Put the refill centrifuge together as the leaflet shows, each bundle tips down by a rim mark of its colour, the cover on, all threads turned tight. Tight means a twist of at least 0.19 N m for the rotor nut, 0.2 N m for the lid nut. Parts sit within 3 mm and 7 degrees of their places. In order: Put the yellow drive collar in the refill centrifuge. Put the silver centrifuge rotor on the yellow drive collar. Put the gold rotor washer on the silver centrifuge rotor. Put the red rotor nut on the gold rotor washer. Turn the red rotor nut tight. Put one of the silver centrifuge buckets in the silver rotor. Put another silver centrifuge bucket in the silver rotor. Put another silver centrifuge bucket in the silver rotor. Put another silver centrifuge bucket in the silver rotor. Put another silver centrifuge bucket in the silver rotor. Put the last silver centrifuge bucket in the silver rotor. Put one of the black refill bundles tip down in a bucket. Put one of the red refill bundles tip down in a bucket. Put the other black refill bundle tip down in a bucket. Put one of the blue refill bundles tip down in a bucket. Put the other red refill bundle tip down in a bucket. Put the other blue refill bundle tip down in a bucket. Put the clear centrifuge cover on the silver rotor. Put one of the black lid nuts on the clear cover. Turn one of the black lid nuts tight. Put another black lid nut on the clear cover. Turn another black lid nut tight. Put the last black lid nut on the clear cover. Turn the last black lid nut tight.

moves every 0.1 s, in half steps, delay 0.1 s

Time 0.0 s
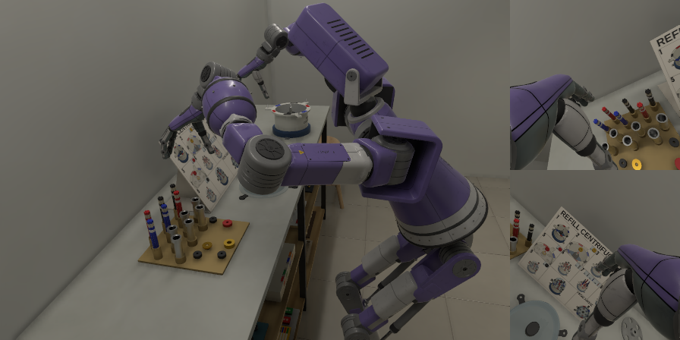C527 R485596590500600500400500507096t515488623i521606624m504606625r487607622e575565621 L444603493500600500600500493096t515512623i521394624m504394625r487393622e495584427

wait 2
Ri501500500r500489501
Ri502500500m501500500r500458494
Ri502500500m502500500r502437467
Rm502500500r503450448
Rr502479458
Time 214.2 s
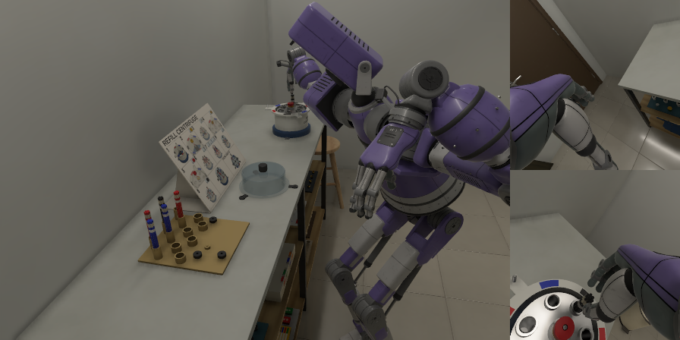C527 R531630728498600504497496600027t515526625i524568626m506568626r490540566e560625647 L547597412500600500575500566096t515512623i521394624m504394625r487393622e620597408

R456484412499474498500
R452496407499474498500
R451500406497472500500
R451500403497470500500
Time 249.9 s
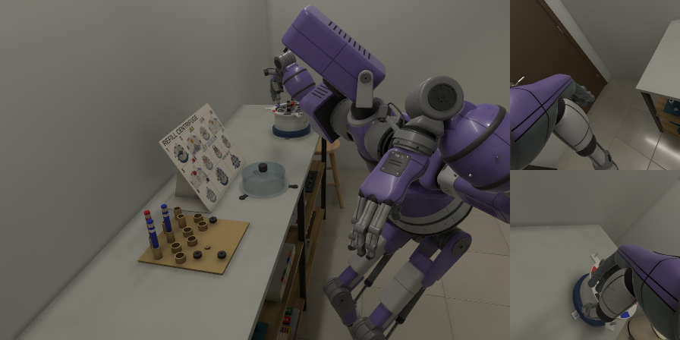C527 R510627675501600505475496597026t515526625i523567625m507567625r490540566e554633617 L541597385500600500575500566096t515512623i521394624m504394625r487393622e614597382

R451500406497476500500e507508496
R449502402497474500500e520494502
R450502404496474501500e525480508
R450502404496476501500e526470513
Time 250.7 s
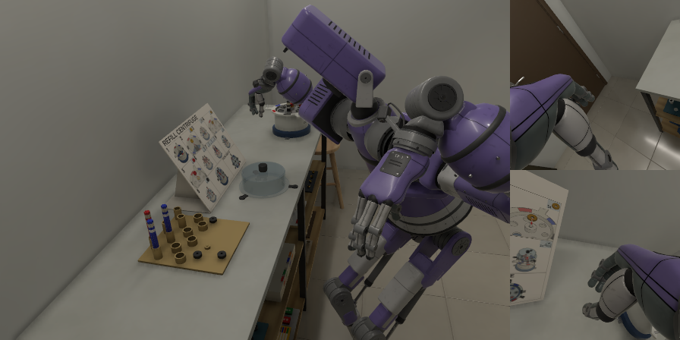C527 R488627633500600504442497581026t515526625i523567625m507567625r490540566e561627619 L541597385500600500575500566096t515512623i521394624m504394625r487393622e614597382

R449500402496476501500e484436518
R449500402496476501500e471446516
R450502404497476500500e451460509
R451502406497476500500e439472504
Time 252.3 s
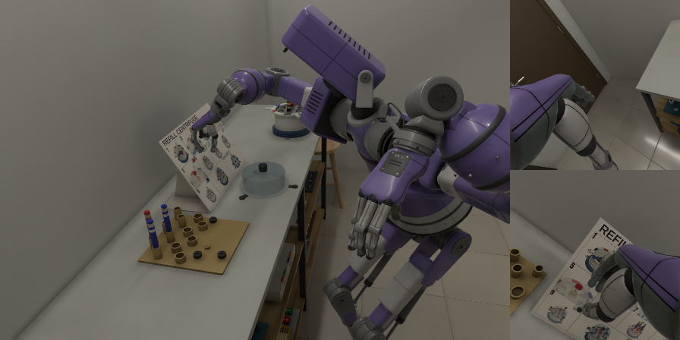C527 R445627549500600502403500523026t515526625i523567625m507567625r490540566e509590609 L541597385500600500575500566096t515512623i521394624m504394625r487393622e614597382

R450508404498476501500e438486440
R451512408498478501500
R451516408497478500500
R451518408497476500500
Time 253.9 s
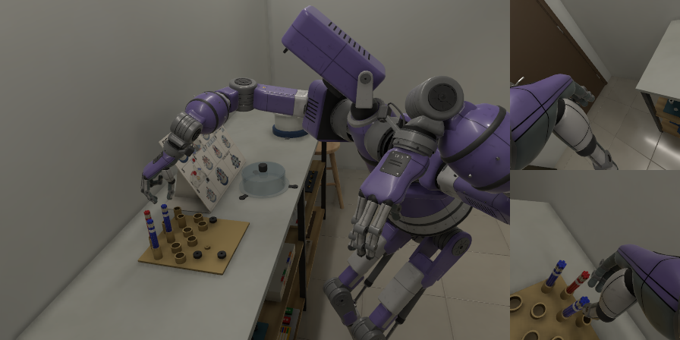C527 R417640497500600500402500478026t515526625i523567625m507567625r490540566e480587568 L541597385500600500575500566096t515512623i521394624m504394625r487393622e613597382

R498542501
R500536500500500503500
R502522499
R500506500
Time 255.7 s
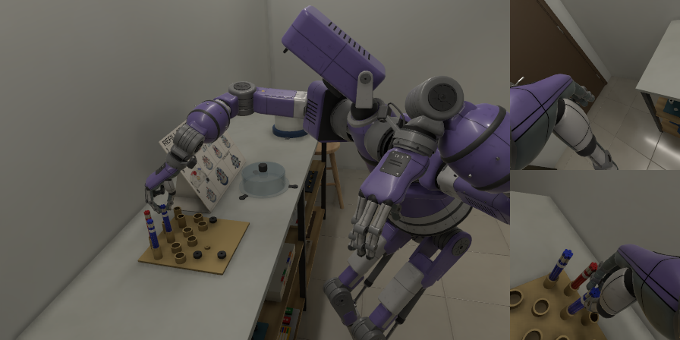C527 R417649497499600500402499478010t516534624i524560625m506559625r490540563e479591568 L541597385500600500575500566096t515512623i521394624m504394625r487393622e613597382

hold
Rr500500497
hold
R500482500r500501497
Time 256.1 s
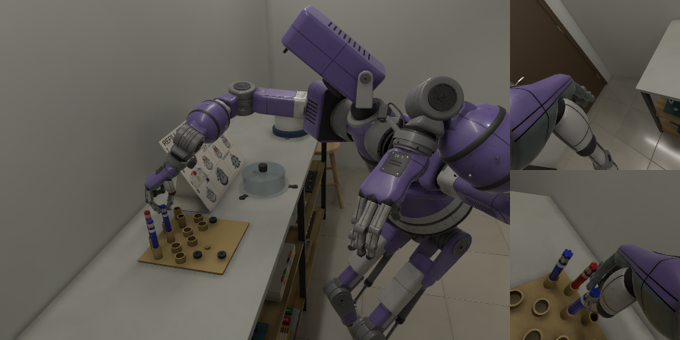C527 R417649497499600500402499478010t516534624i524560625m506559625r490541559e479591568 L541597385500600500575500566096t515512623i521394624m504394625r487393622e613597382

R500450500e503484503
R501420502e505472503
R505402503r500501499e508460504
R523398507e513456513
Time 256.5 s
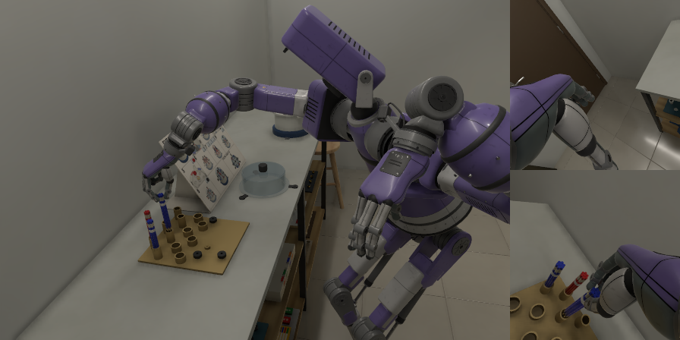C527 R417636497499600500402499478010t516534624i524560625m506559625r490541557e480587569 L541597385500600500575500566096t515512623i521394624m504394625r487393622e614597382

R548406515
R565420522t500513496i499493498m500493497r499501499
R573432526t500515495i499492498m500492497
R567446522t500517495m500491497
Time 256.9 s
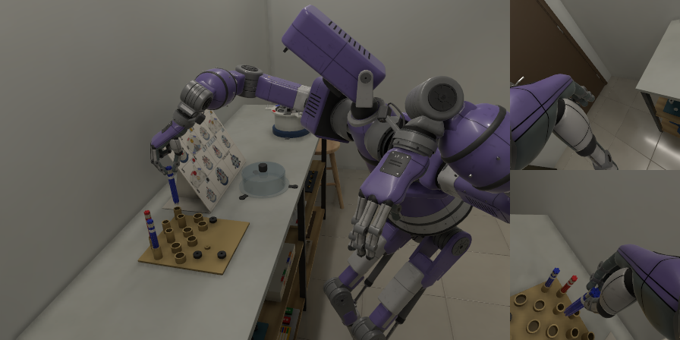C527 R426619500499600500402499478010t516534624i524560625m506559625r490543556e484578574 L541597385500600500575500566096t515512623i521394624m504394625r487393622e614597382

R552458517t501517494i498491497
R534474511m500491496e510494515
R515490506
hold
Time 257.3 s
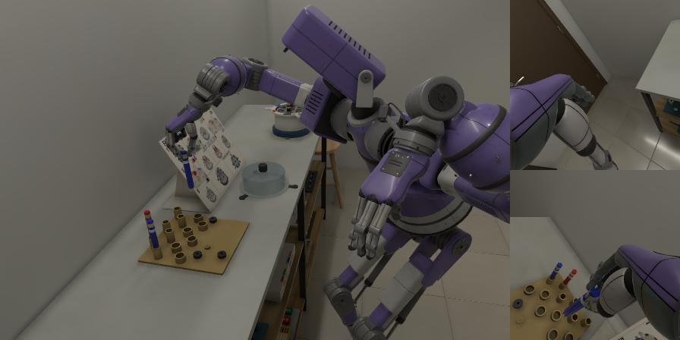C527 R438609504499600500402499478009t515534624i524560625m506558626r489543556e488574580 L541597385500600500575500566096t515512623i521394624m504394625r487393622e614597382

hold
hold
hold
B500499499
B498495493
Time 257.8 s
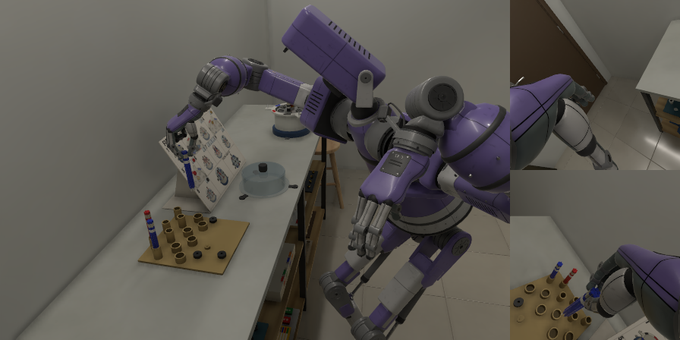C527 R438609504499600500402499478009t515534624i524560625m507558626r489543556e488574580 L541597385500600500575500566096t515512623i521394624m504394625r487393622e614597382

R500500500 B494489481
B490481467
B487475456
B485471449
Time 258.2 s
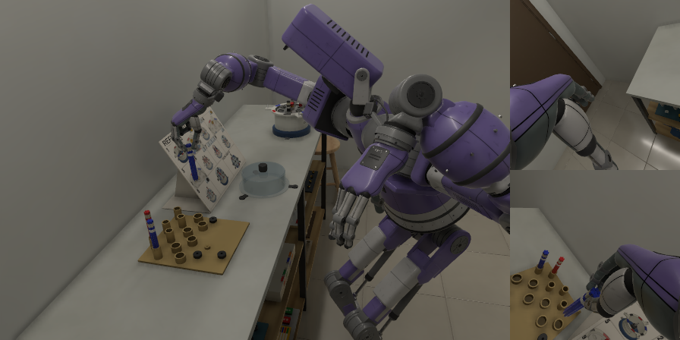C527 R440609521499600500401499485009t515534624i524560625m507558626r489543556e493574591 L533597395500600500580500561096t515512623i521394624m504394625r487393622e608597386

B484470447
B485471449
B486474452
B489479461
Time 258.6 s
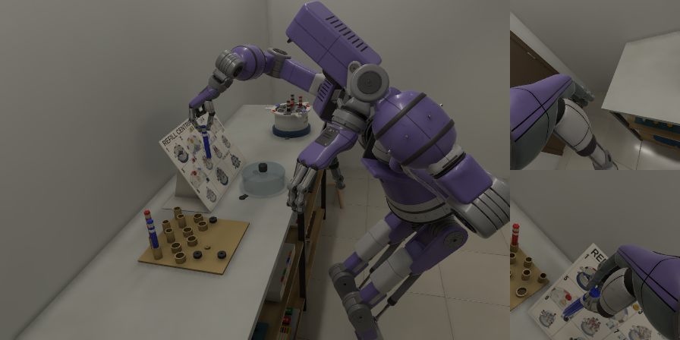C527 R447609560499600500400499501009t515534624i524560625m507558626r489543556e510574619 L519597420500600500588500547096t515512623i521394624m504394625r487393622e591597398

B492485473
B497493488
hold
hold
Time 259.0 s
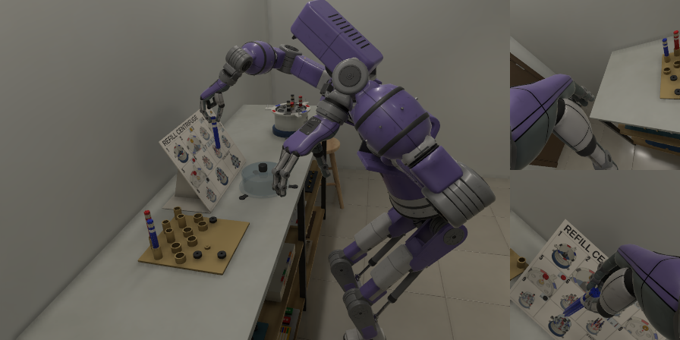C527 R452609576499600500400499508009t515534624i524560625m507558626r489543556e522574633 L514597431500600500591500541096t515512623i521394624m504394625r487393622e583596406

hold
hold
hold
hold
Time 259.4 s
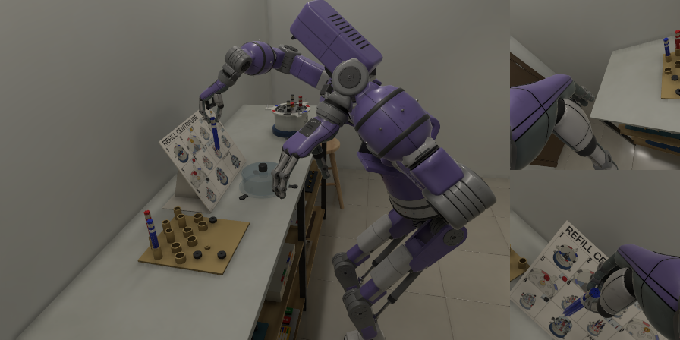C527 R451609575499600500400499508009t515534624i524560625m507558626r489543556e521574632 L514597431500600500591500541096t515512623i521394624m504394625r487393622e583597406

hold
R513500528500504500500
R527502561500510500500
R535502580500514500500
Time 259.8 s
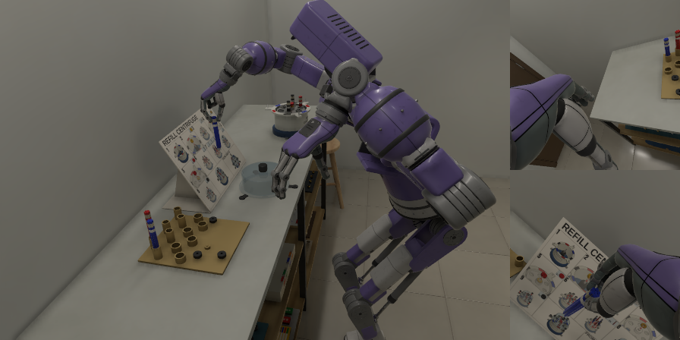C527 R453609579499600500400499510009t515534624i524560625m507558626r489543556e523575634 L514597430500600500591500541096t515512623i521394624m504394625r487393622e583597406

R539500589500514500500
R543502594500516500500e563530552
R542502595499516498500
R542502595500516497500
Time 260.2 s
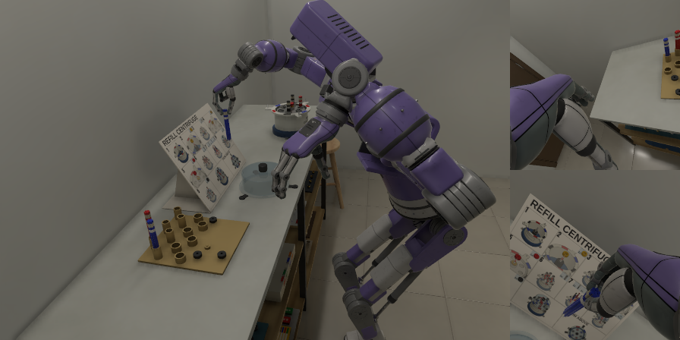C527 R462610598499600500402499521009t515534624i524560625m507558626r489543556e536579645 L514597431500600500591500541096t515512623i521394624m504394625r487393622e583597406

R542502595502516499500
R542502595502516499500
R542502595502516499500
R540502594500516500500
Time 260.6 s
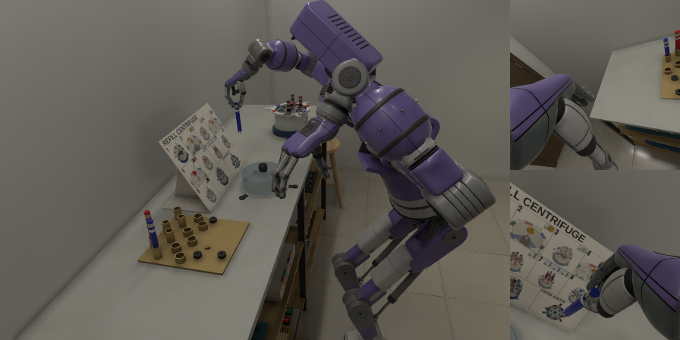C527 R471610620499600500406499533009t515534624i524560625m507558626r489543556e550586654 L514597431500600500591500541096t515512623i521394624m504394625r487393622e583597406

R540502594500516500500
R542502595502516499500
R543502594502516499500
R541502591500516500500
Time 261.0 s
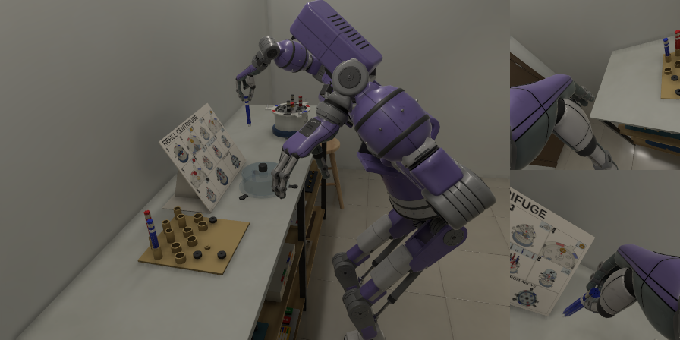C527 R480610640499600500410499544009t515534624i524560625m507558626r489543556e563594658 L514597431500600500591500541096t515512623i521394624m504394625r487393622e583597406

R542502595500516500500
R543500597502516499500e539524504
R540502594502516499500e534516501
R540502594502516499500e531514500
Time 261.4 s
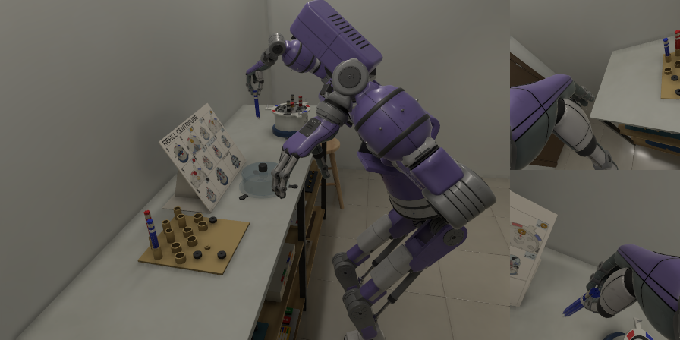C527 R490611661499600500416500555009t515534624i524560625m507558626r489543556e573601659 L514597431500600500591500541096t515512623i521394624m504394625r487393622e583597406

R539502592502516499500e524516498
R540502594500516500500
R542502592500516500500
R542502592502516499500
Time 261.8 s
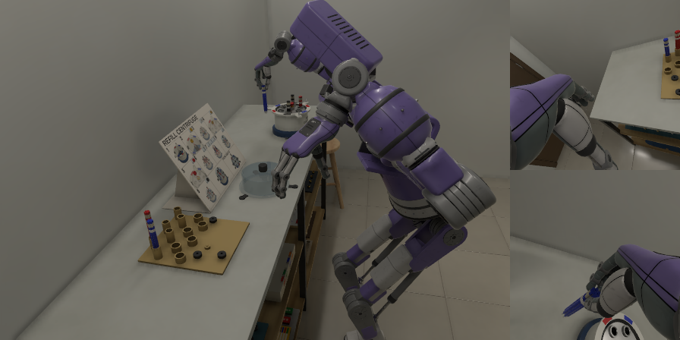C527 R499611682500600499424500564009t515534624i524560625m507558626r489543556e579605658 L514597431500600500591500541096t515512623i521394624m504394625r487393622e583597406

R540500594502516499500
R540500594501516502500
R542502595501516502500
R540502594502516499500
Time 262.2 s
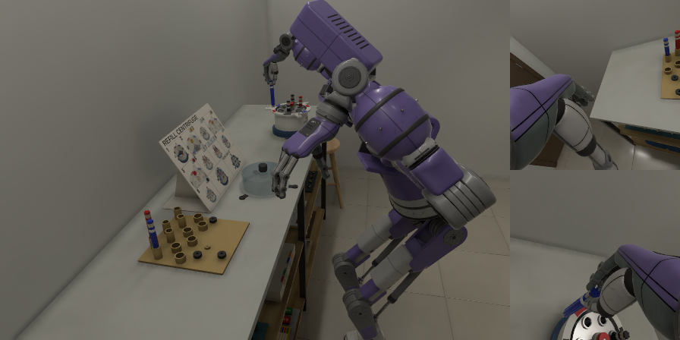C527 R508612703500600499432500573009t515534624i524560625m507558626r489543556e580606658 L514597431500600500591500541096t515512623i521394624m504394625r487393622e583597406

R540502594502516499500
R537504589503516500500
R535508580503514500500
R524516558503510500500
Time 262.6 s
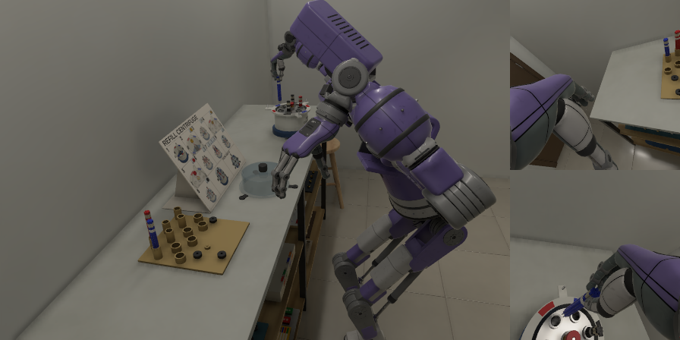C527 R517613723500600499441501581009t515534624i524560625m507558626r489543556e577603658 L514597431500600500591500541096t515512623i521394624m504394625r487393622e583597406

R511524532503506500500
R503518513
hold
hold
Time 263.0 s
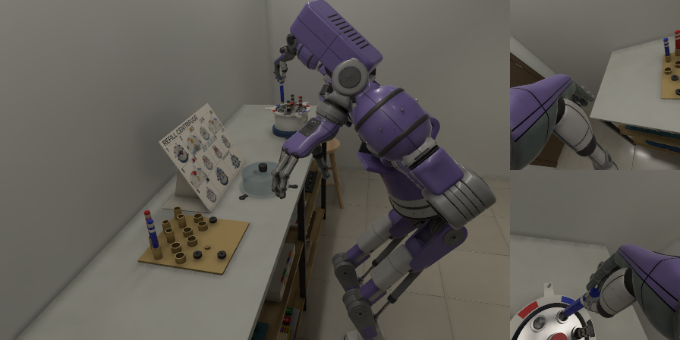C527 R520617729500600500444500583009t515534624i524560625m507558626r489543556e575602659 L514597431500600500591500541096t515512623i521394624m504394625r487393622e583597406

hold
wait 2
Rt500516495
R499500498
hold
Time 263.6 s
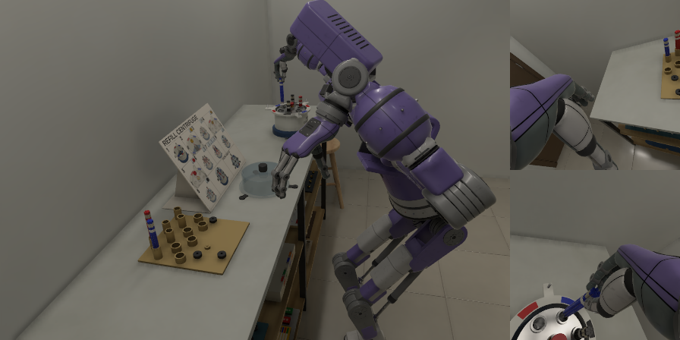C527 R520617729500600500444500583009t515534624i524560625m507558626r489543556e576602659 L514597431500600500591500541096t515512623i521394624m504394625r487393622e583597406

hold
hold
R501502502
R503504503
R505508503
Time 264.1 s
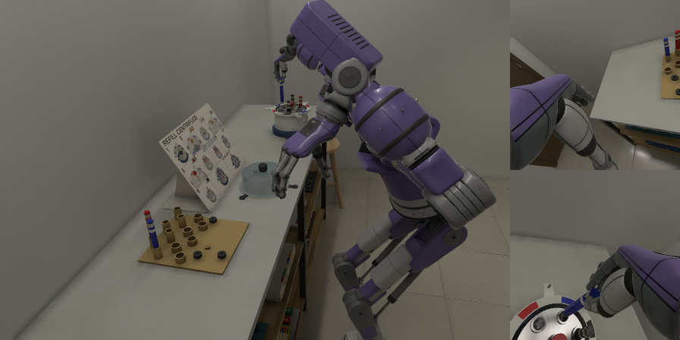C527 R520617729500600500444500583010t515534625i523559625m507558626r489543556e576602659 L514597431500600500591500541096t515512623i521394624m504394625r487393622e583597406

R504510502
R501512502
R500512500
R500510500e510500500
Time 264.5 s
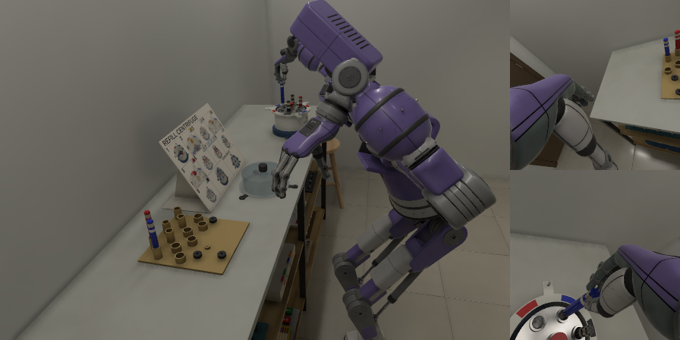C527 R520619730500600500444500583010t515534625i523559625m507558626r489543556e577603658 L514597431500600500591500541096t515512623i521394624m504394625r487393622e583597406

R500510500
R500512500
R500512500
R500508500
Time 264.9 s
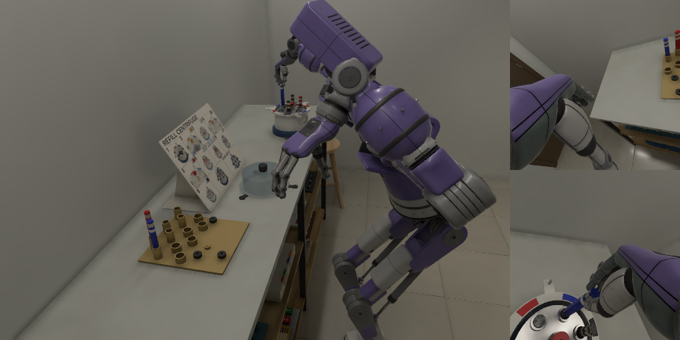C527 R520622730500600500444500583010t515534625i523559625m507558626r489543556e578604658 L514597431500600500591500541096t515512623i521394624m504394625r487393622e583596406

hold
hold
R502522496504500502500
R504544492507500502500
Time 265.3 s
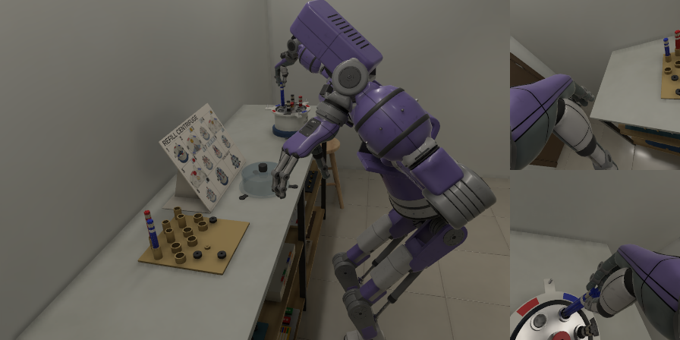C527 R520623730500600501444499583010t515534625i523559625m507558626r489543556e579604658 L514597431500600500591500541096t515512623i521394624m504394625r487393622e583596406

R504556492
R502556496
R500552500
R500542500
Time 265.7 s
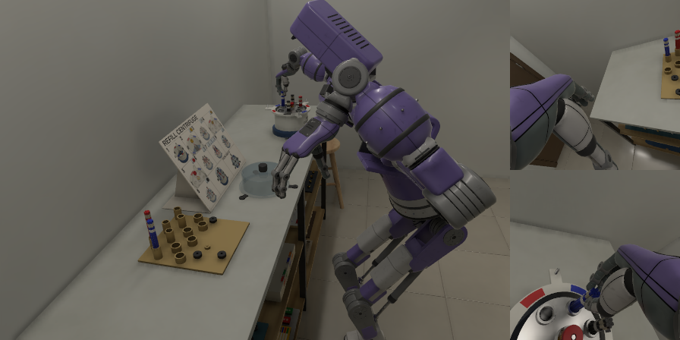C527 R521635728499600503444497583010t515534625i523559625m507558626r489543556e585610657 L514597431500600500591500541096t515512623i521394624m504394625r487393622e583596406

R500524500
hold
R500500500
hold
Rt500513496i499493497m499494497
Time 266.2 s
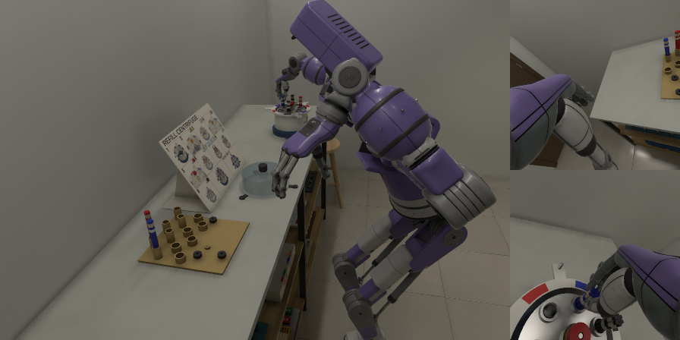C527 R521640729499600503444497583010t515534625i523559625m507558626r489543556e586612657 L514597431500600500591500541096t515512623i521394624m504394625r487393622e583596406

Rt500504499i500498499m500498499
Rt500499500i500501500m500501500
Rt500499500i500501500m500501500
Rt500498500i500502500m500502500
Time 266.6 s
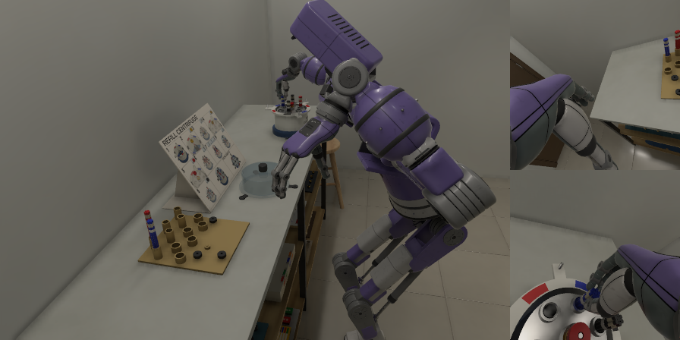C527 R521640729499600503444497583012t515532625i524561625m506559626r489543556e586612657 L514597431500600500591500541096t515512623i521394624m504394625r487393622e583596406

Rt500498500i500502500m500502500
Rt500495500i500506500m500507500r500499502
Rt500495499i500506500m500507499r500499505
Ri500504500
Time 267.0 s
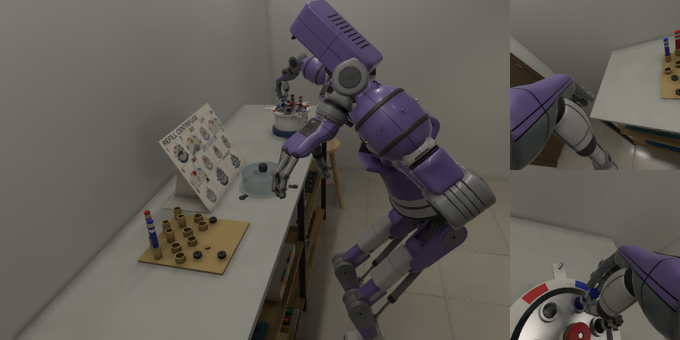C527 R521640729499600503444497583021t515529625i524565625m506564626r489542557e586612657 L514597431500600500591500541096t515512623i521394624m504394625r487393622e583596406

Rt500498500m500502500r501499505
R499494498r501499505
R496470493
R494446479500496500500r500499503e501484502
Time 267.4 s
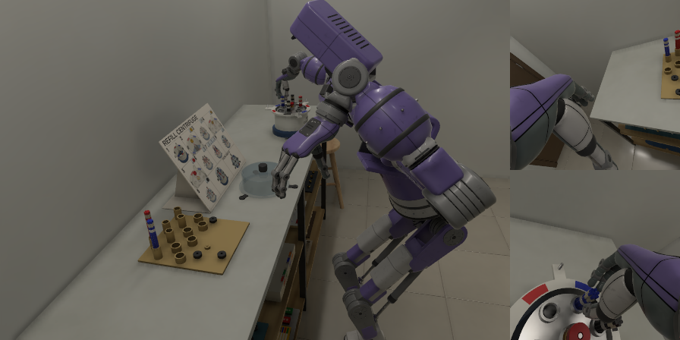C527 R521638728499600503444497583027t515526625i524567625m506568625r490541564e586612657 L514597431500600500591500541096t515512623i521394624m504394625r487393622e583596406

R482448450500490500500
R471460420500484500500
R464476403500482500500
R465488400499480498500
